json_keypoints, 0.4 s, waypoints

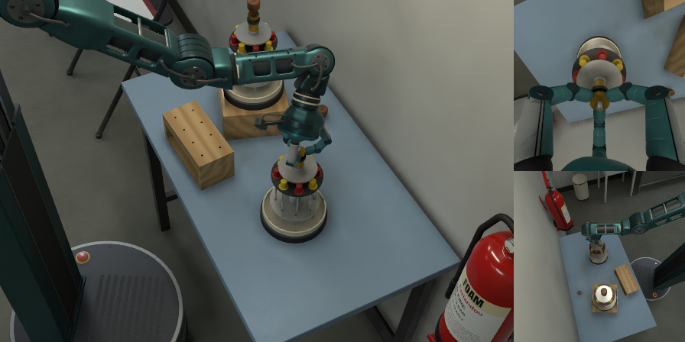R 578 43 244, 0 1 -100, 33 94 1, 21, tips 0 -19 135, 17 10 135, -16 9 135. Base. Camera 506 -996 1503, -1 62 -79, 100 4 1
{"arm": {"points": [577.8, 42.8, 363.6, 571.1, 24.2, 243.4, 584.8, 62.8, 243.7], "thumb": [0.0, -18.9, 135.2], "index": [16.5, 9.5, 135.0], "middle": [-16.0, 9.2, 135.2]}, "base": [0.0, 0.0, 0.000]}

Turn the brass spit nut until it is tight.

{"arm": {"points": [577.2, 43.8, 364.0, 567.3, 25.9, 243.9, 588.3, 62.5, 244.1], "thumb": [0.0, -20.0, 135.3], "index": [17.7, 9.7, 135.4], "middle": [-17.3, 9.4, 135.8]}}
